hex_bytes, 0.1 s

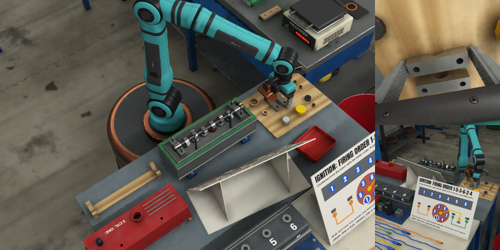R 278 1529 1213, 0 100 0, 57 0 -82, 91. Camera 1553, -6 81 58, 100 7 0

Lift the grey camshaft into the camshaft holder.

80080778A8008008002C4
